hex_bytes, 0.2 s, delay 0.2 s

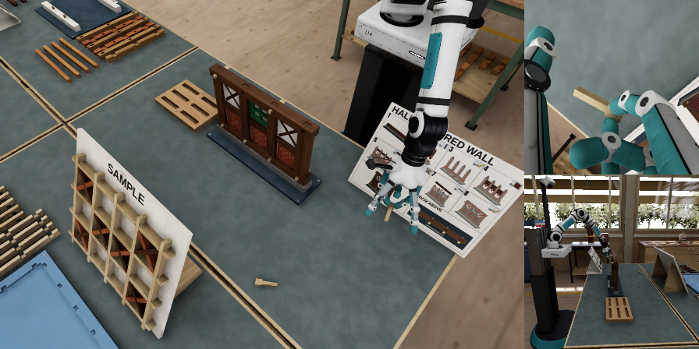R 360 855 522, -13 95 -28, 86 25 44, 69, tips 0 -94 145, 11 -5 144, -13 -16 94, -9 9 145, -103 -34 136. Base. Camera 1007, -1 81 59, 100 1 0

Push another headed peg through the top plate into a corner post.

9976DC65284F7F0876A80800800800800800800800800800800800800800800800800800800
